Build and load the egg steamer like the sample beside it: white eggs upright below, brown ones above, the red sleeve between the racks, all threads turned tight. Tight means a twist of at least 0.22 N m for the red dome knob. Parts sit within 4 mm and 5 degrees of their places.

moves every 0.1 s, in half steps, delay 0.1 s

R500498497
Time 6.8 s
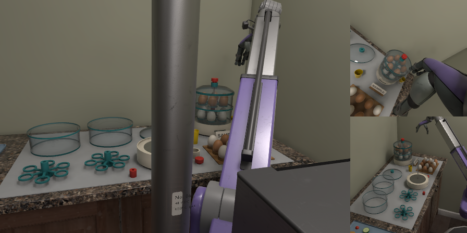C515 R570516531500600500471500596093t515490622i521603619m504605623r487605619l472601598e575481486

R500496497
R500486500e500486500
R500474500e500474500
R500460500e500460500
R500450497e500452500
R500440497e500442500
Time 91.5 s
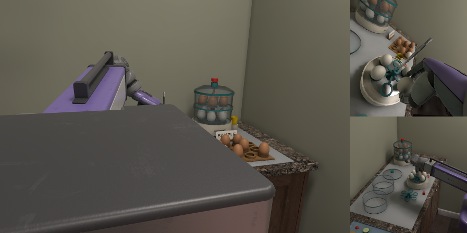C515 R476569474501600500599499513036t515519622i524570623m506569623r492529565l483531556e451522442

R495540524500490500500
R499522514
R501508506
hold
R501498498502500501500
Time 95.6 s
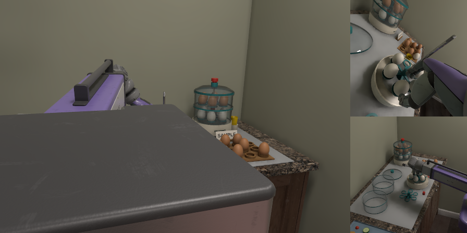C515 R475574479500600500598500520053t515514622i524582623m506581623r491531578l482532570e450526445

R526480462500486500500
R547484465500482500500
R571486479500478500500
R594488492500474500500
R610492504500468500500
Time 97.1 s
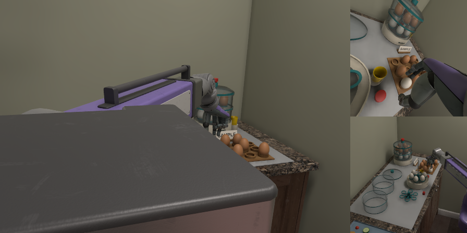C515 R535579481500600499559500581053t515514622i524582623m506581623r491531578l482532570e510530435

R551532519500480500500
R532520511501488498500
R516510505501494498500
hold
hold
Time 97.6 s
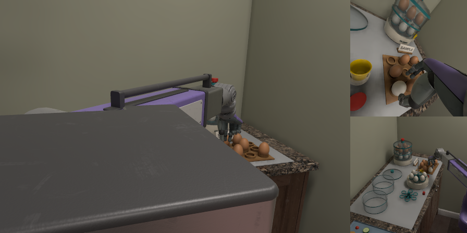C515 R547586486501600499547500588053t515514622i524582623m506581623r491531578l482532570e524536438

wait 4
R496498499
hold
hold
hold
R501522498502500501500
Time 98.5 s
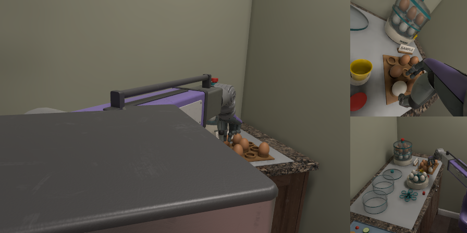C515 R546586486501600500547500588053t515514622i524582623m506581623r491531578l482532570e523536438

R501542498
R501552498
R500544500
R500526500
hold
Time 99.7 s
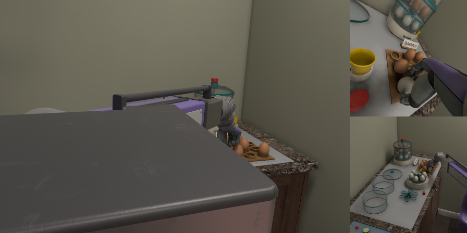C515 R547596486500600500547500588043t515518622i524579623m506575623r491531578l482532570e524544438

Ri500493500m501500500
Rt500500499i500496499m500498499r500500499
Rt501507499i499495499m500496499r500499496l501500497
Rt501509499m500495499l502499496
Rt501508499i499495500m500494499r500499496
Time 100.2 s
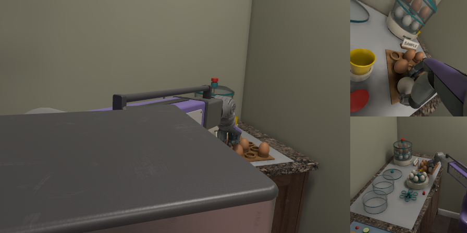C515 R547596486500600500547500588037t515518622i524570623m506570623r491531577l482532569e524544438

Rt500505499m500495499r500499496l502499496
Ri500496499r500499496l501499496
R498492499i500496499r500499496
R498480499t500506499r500499496l500500498
R491464496499502502500t500506500m500496499r500499496
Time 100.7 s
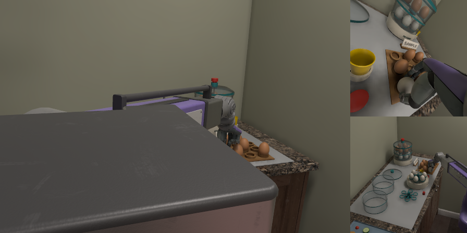C515 R547595486500600500547500588036t515518622i524569623m506569623r492529572l483530563e523543438

R477452490499504502500t500506499i499498500m500497499l500501499
R454442485500506500500r500500497
R429434481500508500500t500507499i500497500m500496499
R407434480500512500500t500508499i500496499r500500497l501500499
R393440479500514500500m500495499r500500496l501500498
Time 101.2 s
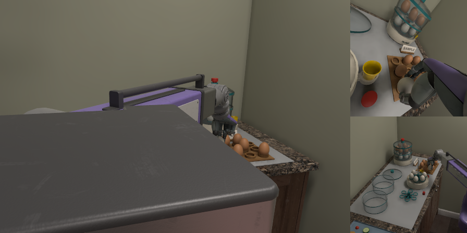C515 R539584484500600500550500586036t515518622i524569623m506570623r492529569l483531561e516534436

R388454488500516500500t501509498l501500498
R388468502500518500500r500500496
R398488518499518502500l500500499
R414504530499518502500
R436514531499516502500
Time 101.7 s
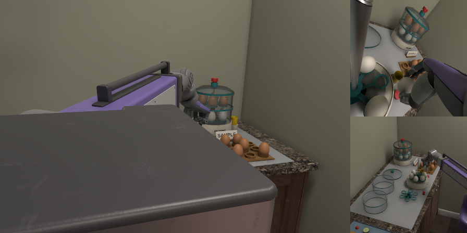C515 R513575482500600500562500579036t515518622i524569623m507569623r492529565l483531557e491527434

R451518528502512501500
R468514519502508501500
hold
Rt500505500i499497500m500496499l501500501
R501498498r500501500l501500502
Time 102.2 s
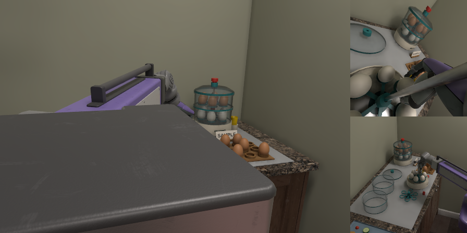C515 R502578488500600500569500573036t515519622i524569623m507570623r492529565l483531557e481529441

Rl501500503
Rt500506499r499501501
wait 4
R501498498
hold
hold
R504502501498500499500
R506506505
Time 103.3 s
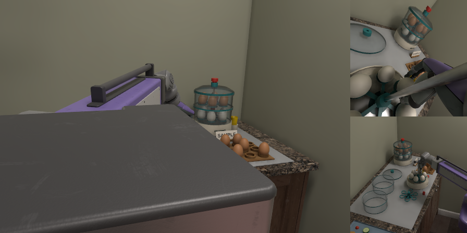C515 R503578488500600500569500573036t515518622i524569623m507569623r492530567l483531559e481529441

R506510505498500499500
R503512502
R500512500
R498512499
hold
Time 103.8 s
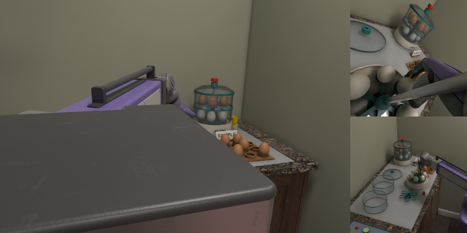C515 R504580489500600499569500573036t515518622i524569623m507569623r492530567l483531559e482531442

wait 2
Rt500505499i500499500m500498499
Rt500502500m500499500r500500499
Rt500499500i500501500m500501500r500500499l500500499
Rr499500500l500500499
Rt500499500i500501500m500501500r499500500l500500501
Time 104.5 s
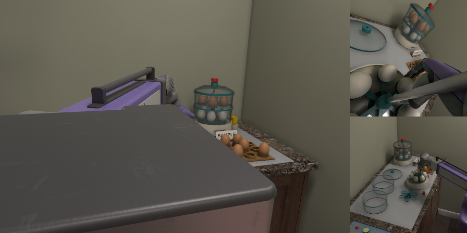C515 R503581489500600499569500573038t515516622i524569623m507570623r492530567l483531559e482532442

R501500498t500499500i500501500m500501500r500500501l500500501
Rt500497500i500503500m500503500r501500500
Rt500494500i500508500m500508500r500500503l501500503
Ri500511500m500510500r500500505l501500505
Rt500498500i500508500r500500506l500500503
Rt500501500r500500505l500502508
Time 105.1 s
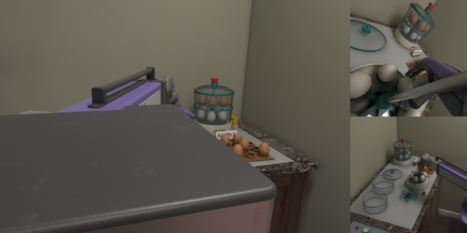C515 R503581489500600499569500573055t515510622i524580623m507580623r492530572l483531563e482532442

Rt500503500r500502505
R500496500t500503500l500501506
R500478500
R500458500500498500500
R503436502500494500500
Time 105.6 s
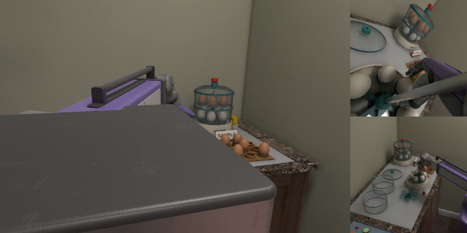C515 R503579489500600499569500573053t515513622i524581623m507581623r492532578l482532570e482531442

R504426508501490498500l500501501
R500428523502478497500
R492438537504466498500
R476448547505460496500
R461454551507458498500
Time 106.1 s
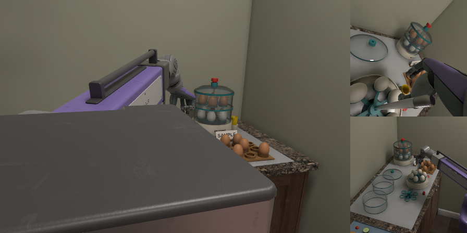C515 R503564494502600501555498583052t515514622i524581623m507581623r492532578l482532570e484519444

R445464546508460496500
R434470537510460497500
R427478523510460497500
R424486507510458500500
R422496496510458500500
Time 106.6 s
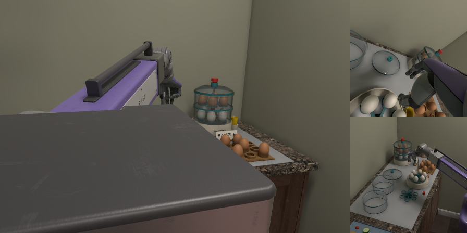C515 R489556504504600508525491597052t515514622i524581623m507581623r492532578l482532570e480513448

R423502486512460501500
R425510480512460501500
R425516476512460501500
R428522473510460503500
R431524472510460503500
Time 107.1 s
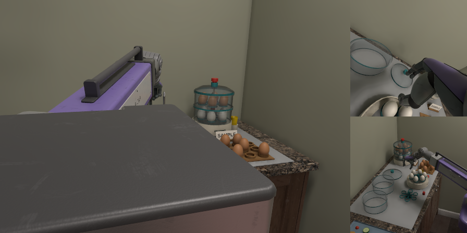C515 R470558501500598518491482598052t515514622i524581623m507581623r492532578l482532570e474517441

R433528469509458504500
R433532469509458504500
R434534467508458506500
R436536469508460506500
R436536469506460505500
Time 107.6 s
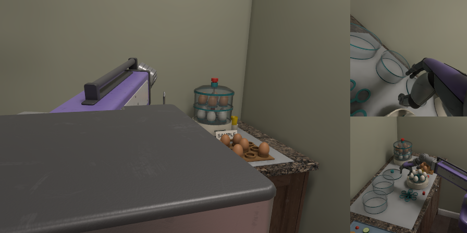C515 R453565494490597524460474588052t515514622i524581623m507581623r492532578l482532570e470525435

R436536469505460506500
R436538469504458505500
R437538470504458505500
R437540470502458504500
R439538471502460504500
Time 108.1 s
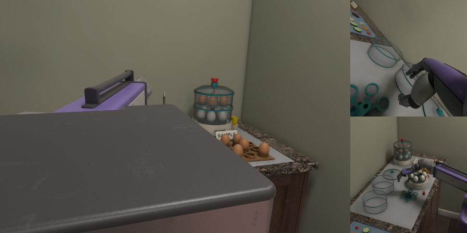C515 R437574488479595523434469568052t515514622i524581623m507581623r492532578l482532570e467534434

R449534474500466503500
R460526480499472502500
R477516487499484502500
hold
hold
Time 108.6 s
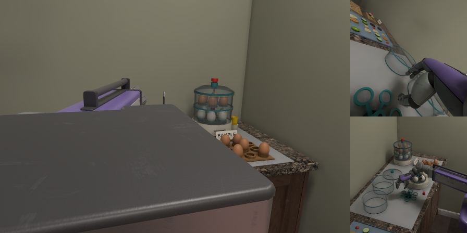C515 R427580483473595519421468552052t515514622i524581623m507581623r492532578l482532570e464540437

hold
B500501500
B504508500
B511521500
B518534500
B523544500
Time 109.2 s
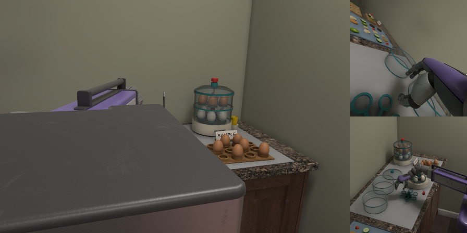C515 R422580484473594518421467552052t515514622i524581623m507581623r492532578l482532570e460540438

B526550499
B526549499
B522543500
B516531500
B509517500
